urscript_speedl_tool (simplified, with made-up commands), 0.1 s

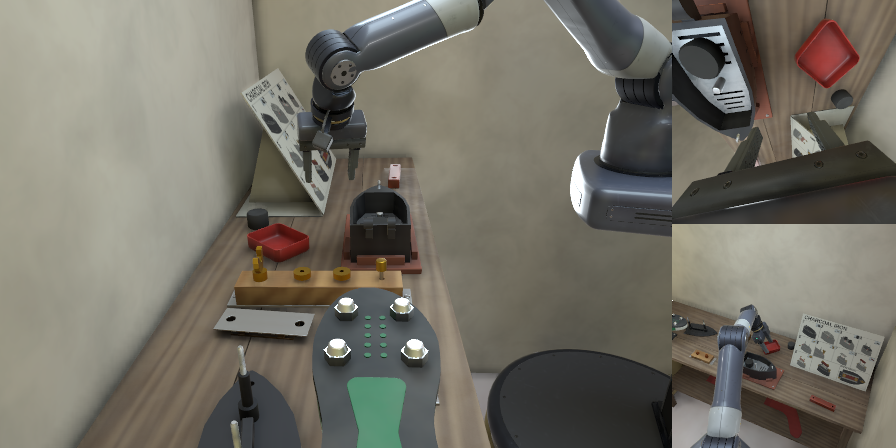R -21 276 858, -7 91 41, -99 -2 -13, 67. Base. Camera 412, -1 40 92, 100 4 0

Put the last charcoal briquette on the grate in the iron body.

speedl(in_tool([-0.016, 0.014, 0.002, -0.04, -0.18, 0.01]), a=5)
rq_move(99)
set_base([0.000, 0.000, 0.00])
